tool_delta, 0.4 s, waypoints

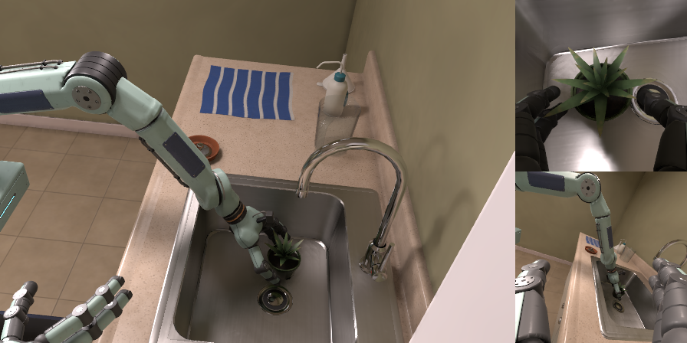R -245 680 456, 27 7 96, 90 -37 -23, 152, tips 0 -92 177, 15 90 178, -15 90 178. L 134 1009 815, 64 77 -9, -14 0 -99, 114, tips 0 68 177, 15 -73 178, -15 -66 178. Camera 1055, 5 66 75, 100 -8 0

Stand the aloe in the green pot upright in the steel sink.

R500500500 L501503447500500500499t500501500i500505500m500499500
